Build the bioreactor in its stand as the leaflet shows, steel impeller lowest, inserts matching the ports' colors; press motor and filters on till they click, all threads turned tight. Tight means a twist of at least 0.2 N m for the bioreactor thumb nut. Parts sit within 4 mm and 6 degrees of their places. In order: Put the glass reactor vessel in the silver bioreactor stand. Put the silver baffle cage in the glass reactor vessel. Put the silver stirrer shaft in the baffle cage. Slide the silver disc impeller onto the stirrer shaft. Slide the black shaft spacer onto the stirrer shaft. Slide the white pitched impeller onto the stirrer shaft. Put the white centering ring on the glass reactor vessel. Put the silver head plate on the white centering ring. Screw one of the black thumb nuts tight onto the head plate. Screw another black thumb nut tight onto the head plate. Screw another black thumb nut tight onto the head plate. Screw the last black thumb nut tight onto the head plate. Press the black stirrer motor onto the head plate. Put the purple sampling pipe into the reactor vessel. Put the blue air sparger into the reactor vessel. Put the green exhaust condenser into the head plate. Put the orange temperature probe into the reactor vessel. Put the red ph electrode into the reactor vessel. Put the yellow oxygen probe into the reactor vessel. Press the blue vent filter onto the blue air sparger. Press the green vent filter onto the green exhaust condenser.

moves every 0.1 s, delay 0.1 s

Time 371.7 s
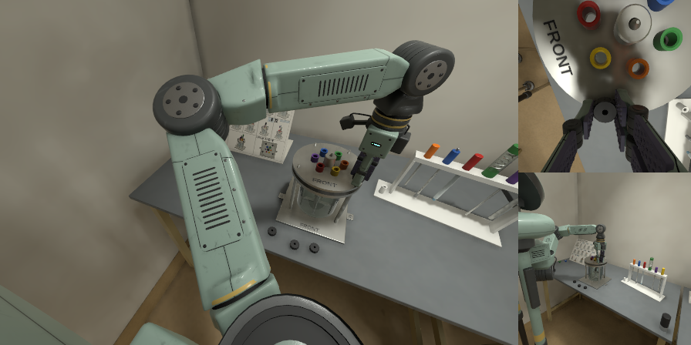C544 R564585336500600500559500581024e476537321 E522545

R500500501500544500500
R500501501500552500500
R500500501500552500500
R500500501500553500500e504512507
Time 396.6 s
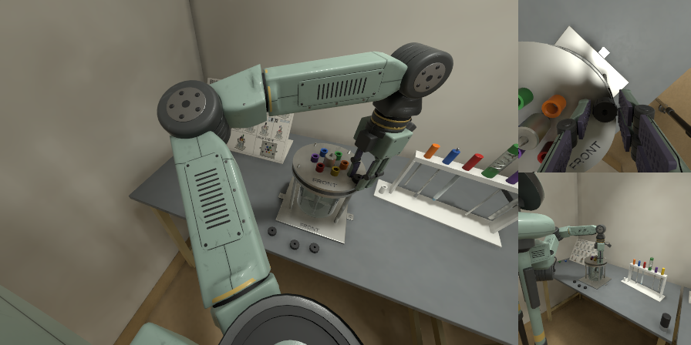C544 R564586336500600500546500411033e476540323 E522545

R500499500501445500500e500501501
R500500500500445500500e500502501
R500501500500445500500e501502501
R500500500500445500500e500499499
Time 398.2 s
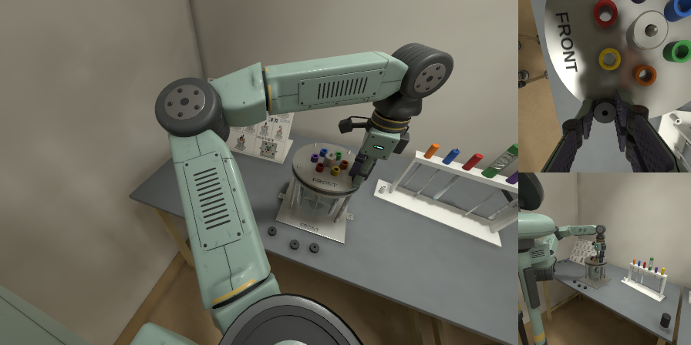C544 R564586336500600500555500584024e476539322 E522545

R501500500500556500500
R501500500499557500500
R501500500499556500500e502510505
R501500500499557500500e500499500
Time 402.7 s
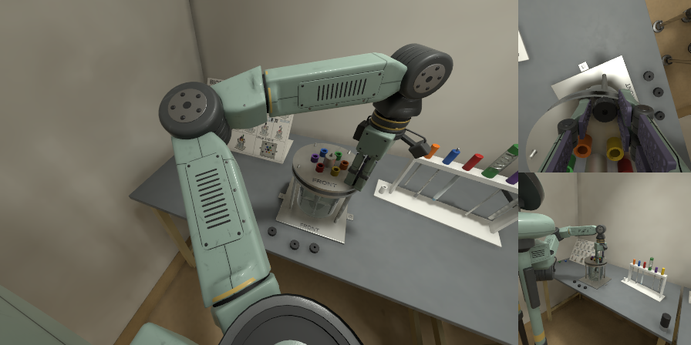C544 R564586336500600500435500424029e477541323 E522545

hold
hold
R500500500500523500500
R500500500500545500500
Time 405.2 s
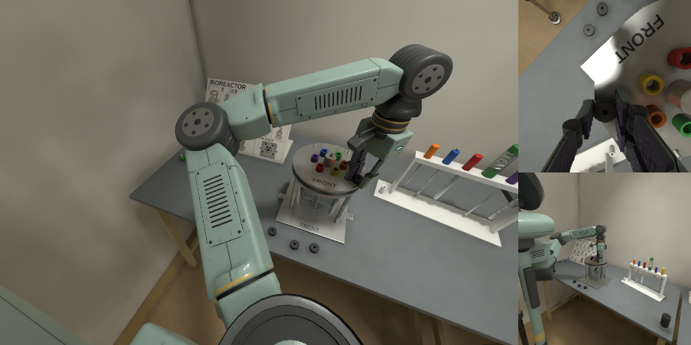C544 R564586336500600500456500590024e478551328 E522545

R500499500501509500500
R500499500501517500500
R500499501500513500500
hold
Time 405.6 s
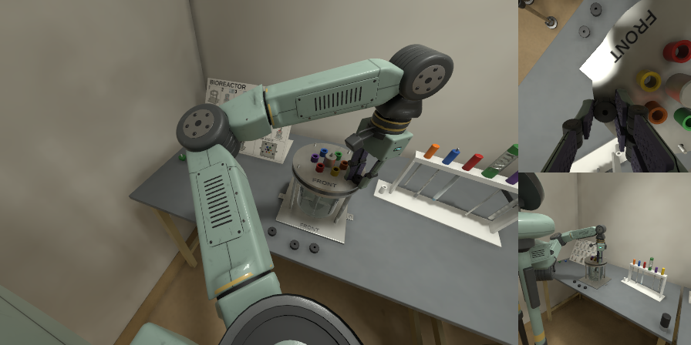C544 R564586336500600501467499594024e479552328 E522545

hold
hold
R500499501500500500510
R500499501500500500509
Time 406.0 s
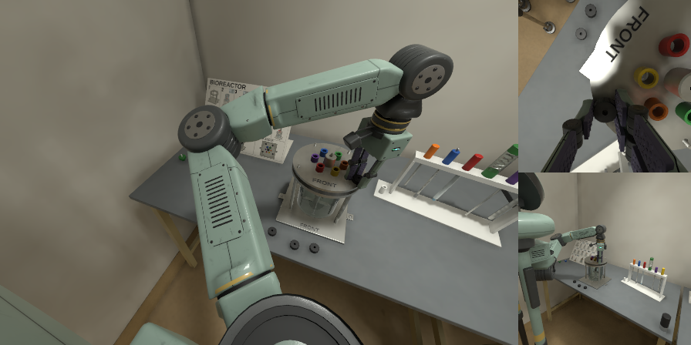C544 R564586336500600500471500596024e479553329 E522545

hold
R500500500
hold
hold
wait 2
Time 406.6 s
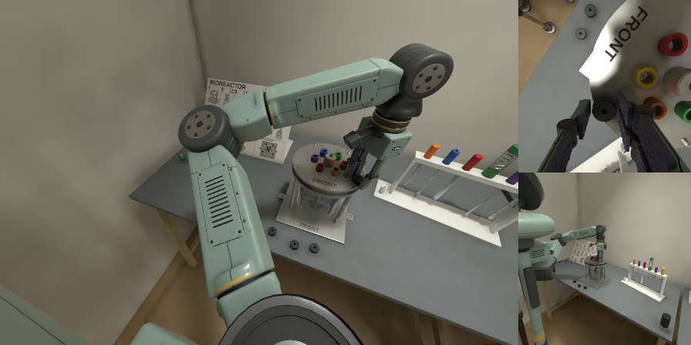C544 R564586336500600500471500596033e479553329 E522545

R500500500500478500500
R500500500500456500500e495480491
R500500500500448499500
R500500500501451499482
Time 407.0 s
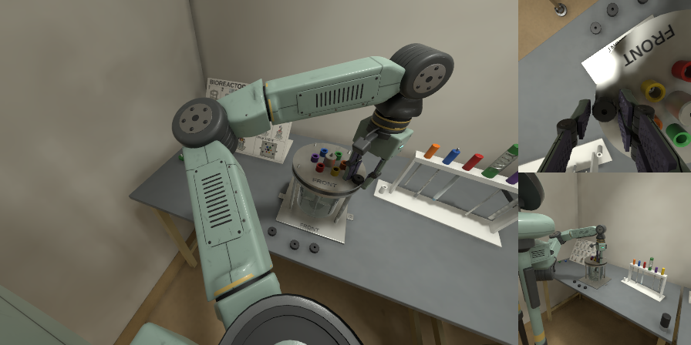C544 R564586336499600500434499575033e478548327 E522545

R500500500500468500500
R500500500500487500500
R500500500500496500500
hold
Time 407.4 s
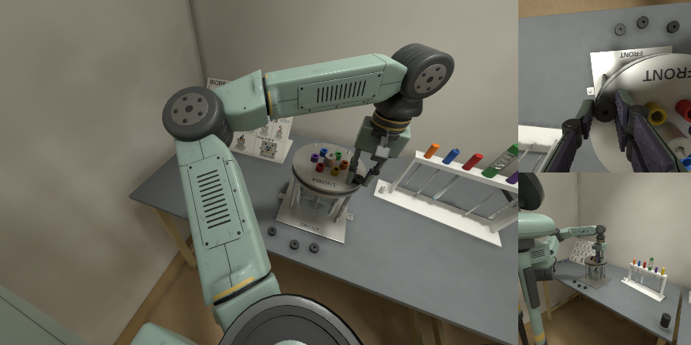C544 R564586336500600501410499544025e477543324 E522545

hold
R500500500500511500490
R500500500500521500500
R500499500500521500500
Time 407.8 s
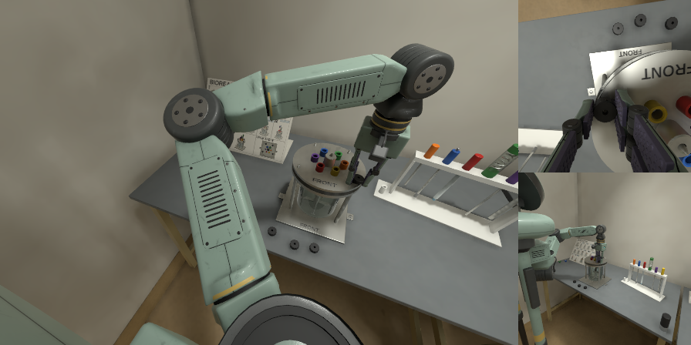C544 R564586336500600500415500552024e477543325 E522545

R500499500500516500500
R500499501500510500500
hold
hold
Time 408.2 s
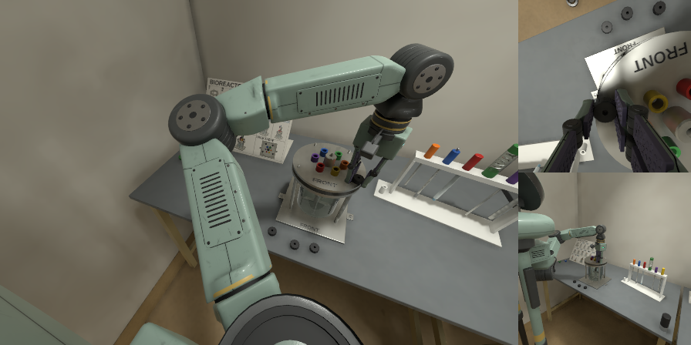C544 R564586336500600500426500568024e477546326 E522545

hold
R500499501500500500510
R500499501500500500509
hold
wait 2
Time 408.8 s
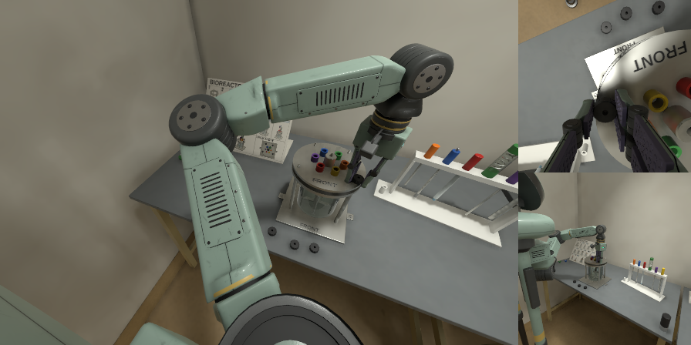C544 R564586336500600500427500568024e477547326 E522545

hold
hold
hold
R500499499
R500496499
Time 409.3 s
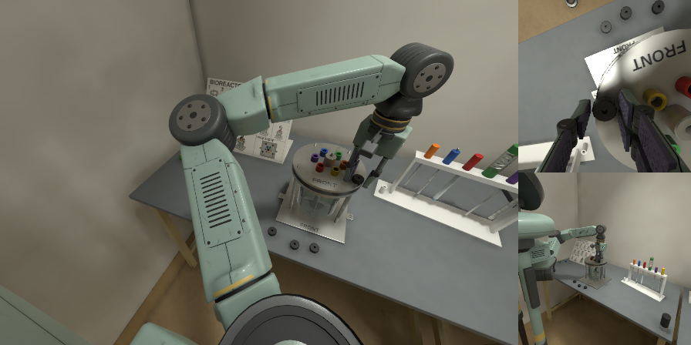C544 R564586336500600500427500568033e478546326 E522545

R500489500
R500481500
R500477500
R500476500
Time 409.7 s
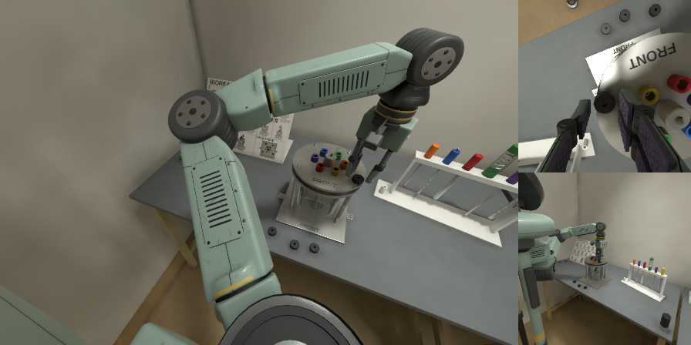C544 R564580336500600500427500568033e478544325 E522545

R500479500
R501485500
R500492500e501493497
R500497500
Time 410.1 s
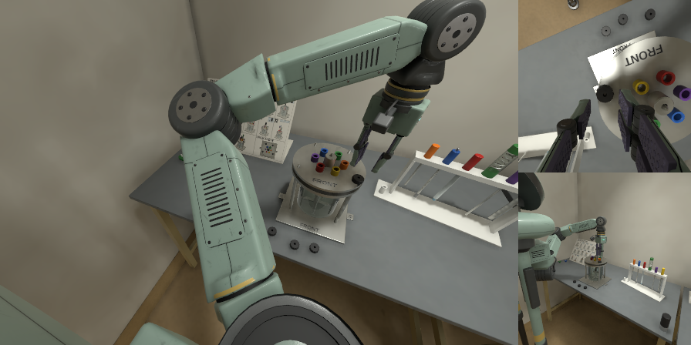C544 R564572336500600500427500568033e480541324 E522545

hold
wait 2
B500499501
B500495503
B500489507
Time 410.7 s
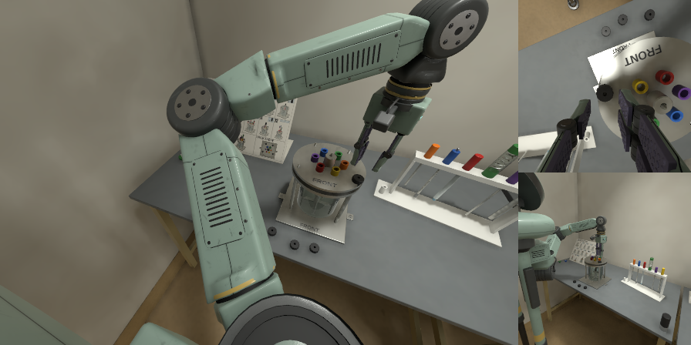C544 R564571336500600500427500568033e480539324 E522545

B500483511
B500478515
B501473519
B501469521
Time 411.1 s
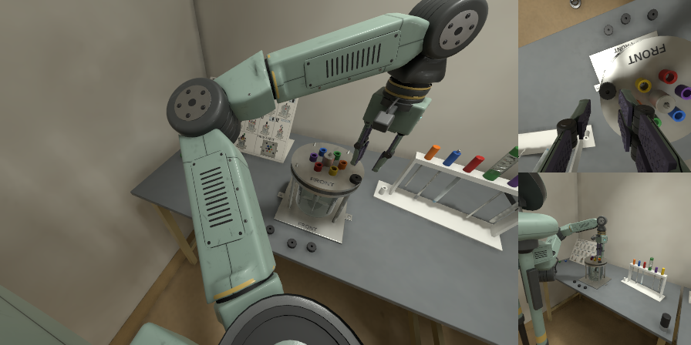C544 R564571336500600500427500568033e480539323 E522545

B501465524
B501462526
B501460527
B501459528
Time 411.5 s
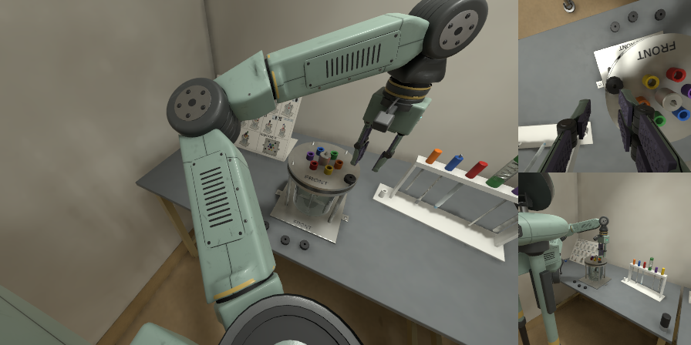C544 R564571336500600500427500568033e480539324 E522545

B501458529
B501458529
B501459528
B501462526
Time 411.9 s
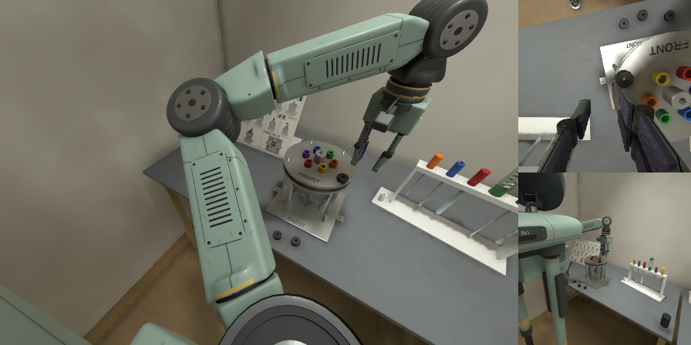C544 R564571336500600500427500568033e480539324 E522545

B501466524
B501469522
B501472519
B500477515
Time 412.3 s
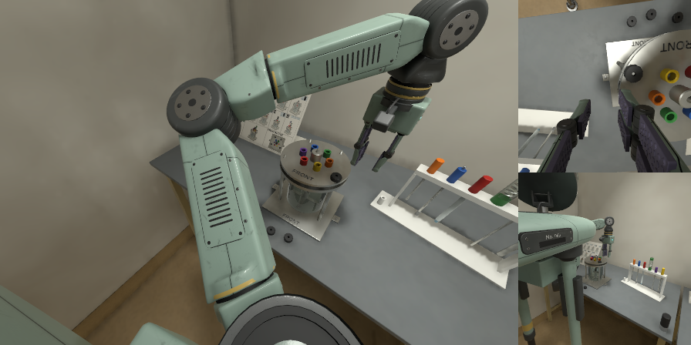C544 R564572336500600500427500568033e481539323 E522545

B500483512
B500488508
B500494504
hold
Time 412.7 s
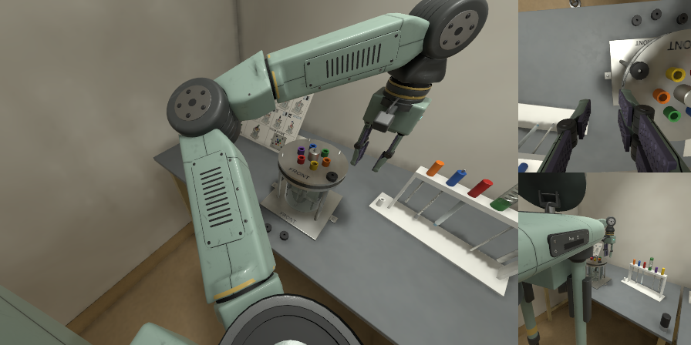C544 R564572336500600500427500568033e480539324 E522545

hold
hold
hold
R499500500
R495500499500497500500
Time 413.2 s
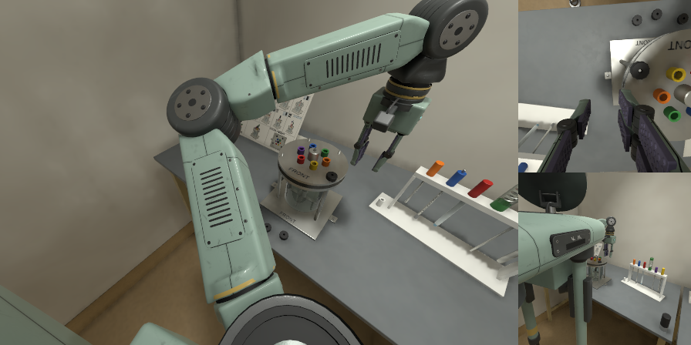C544 R564572336500600500427500568033e480539324 E522545

R488500499500492500507
R477500498500486500500
R467500497500479500500
R456500496500473500500
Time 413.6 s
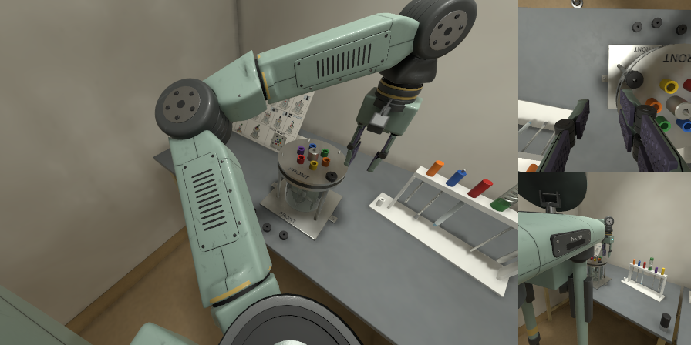C544 R559572335500600500419500559040e475539321 E522545

R450500495500469500500
R448502495499467500500e455496464
R448505496499467500500e457497461
R454508496500470500500
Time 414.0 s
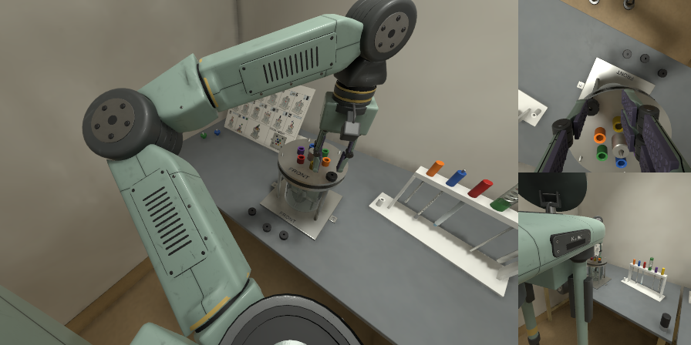C544 R538572333500600500402500518040e456538308 E522545

R458513496500472501500
R464518497499475501500
R468523497499475500500
R472531498500473500500e479506472
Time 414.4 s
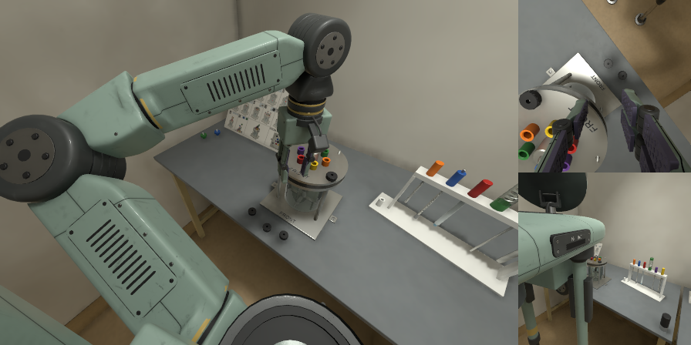C544 R520578332500600500403500475040e441540294 E522545

R476538498500471501500e483504474
R482544498500470500500e487505479
R489546499500470500500e489516492
R495548500500469500500e491523502
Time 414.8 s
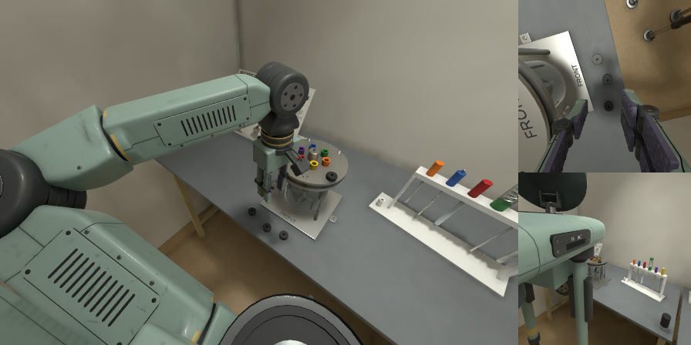C544 R509594331500600500423500437040e433543283 E522545

R498551500500468500500e495518504
R500544500500472500500
R500537500501477500500
R500526500501484500500
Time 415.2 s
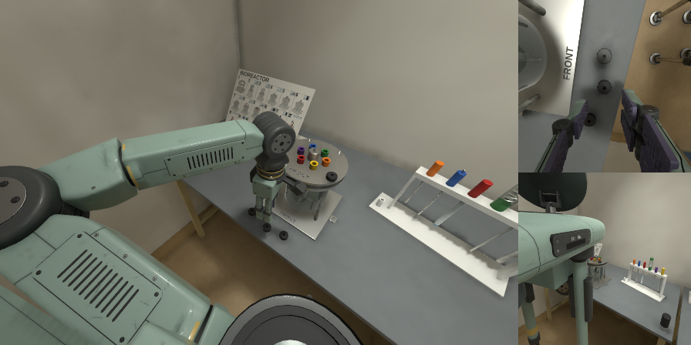C544 R508615330500600499458500409040e431550284 E522545

R500515500500491500500
R500506500
R500502500
hold
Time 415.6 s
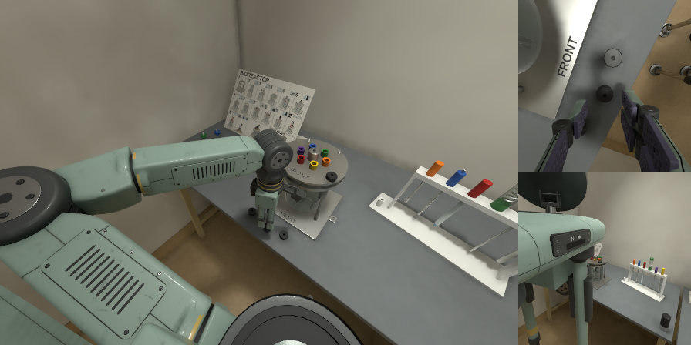C544 R508623331500600500474500404040e431551285 E522545

hold
R500504500
R499509500
R499516500
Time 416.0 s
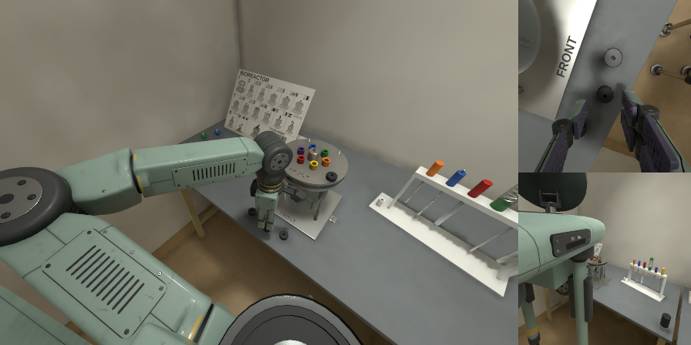C544 R508624331500600500473500404040e431552285 E522545

R499522500
R500523500
R500519500501499500500
R500514500
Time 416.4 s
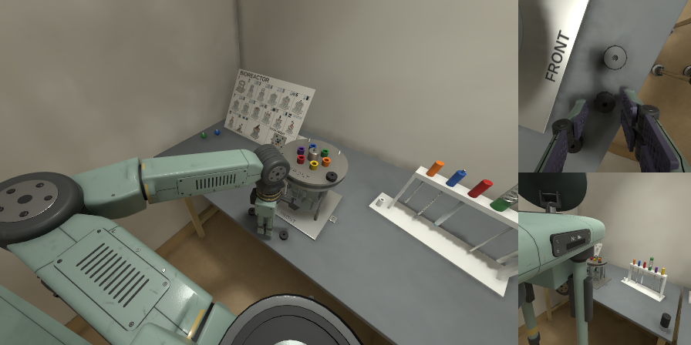C544 R508633331500600500473500404040e430556286 E522545

R500510500500500500500
R500505500
hold
R500500500500500500475
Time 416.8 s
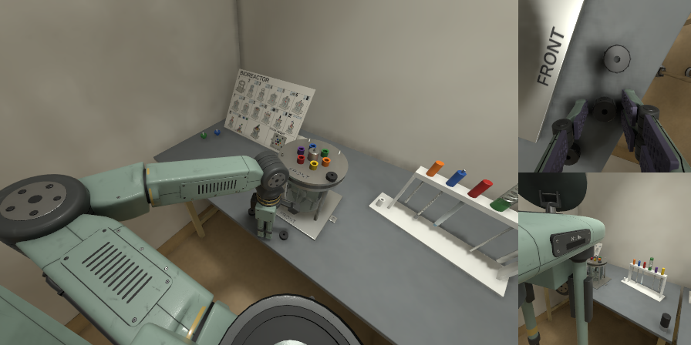C544 R508637330500600500474500404040e430558287 E522545

hold
hold
hold
hold
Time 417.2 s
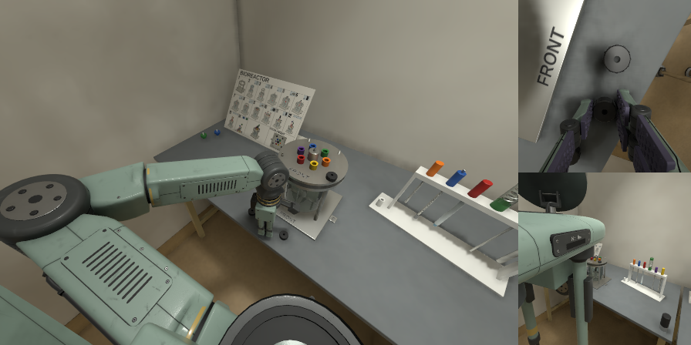C544 R508637330500600500474500404026e430558288 E522545

hold
hold
hold
hold
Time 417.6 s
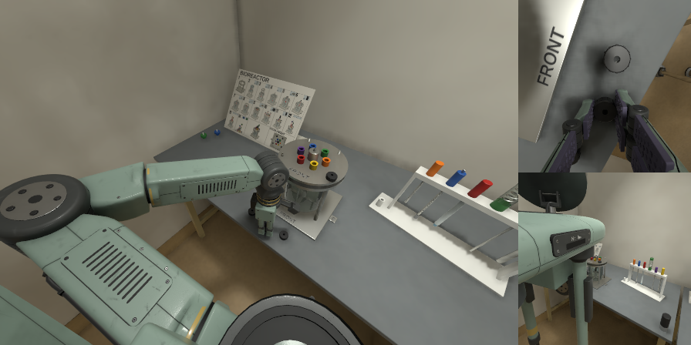C544 R508637330500600500474500404024e430558288 E522545

hold
R499494500
R500488499500499500500
R503483496500493500500
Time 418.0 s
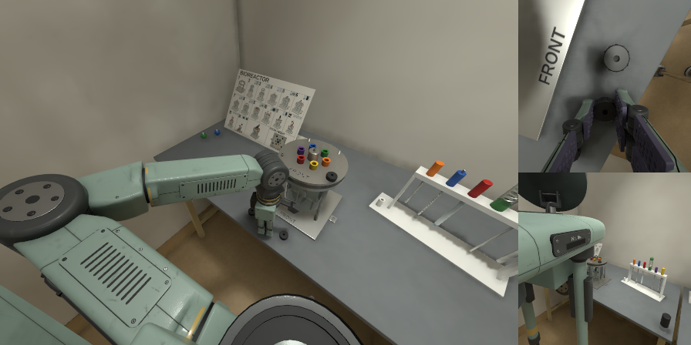C544 R508635330500600500474500403024e430557287 E522545

R507479490500485500500
R512474482500476500500
R516471475500470500500e504486497
R518467473500466500500e505490500
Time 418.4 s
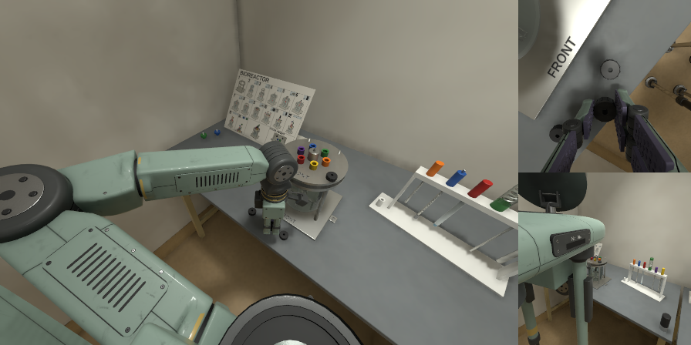C544 R512625325500600501502501400024e431551285 E522545

R518465478499466500500e504493504
R517460487499465499500e507492507
R514457497499464499500e508494510
R512456506499465500500e511494515
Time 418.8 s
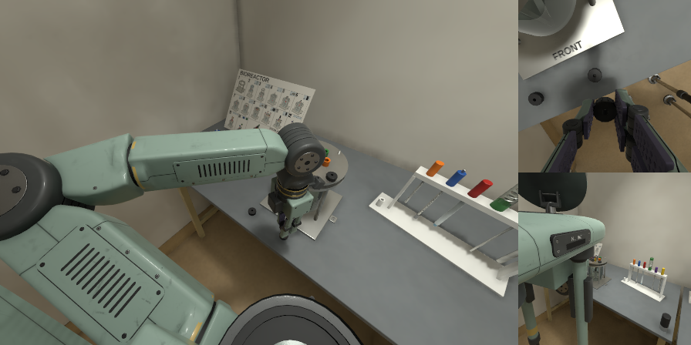C544 R519609317500600501551501414024e433546286 E522545

R513455512499464500500e514487515
R513457515499465500500e517483514
R514457517500464500500e519483514
R515461521500465500500e520487518
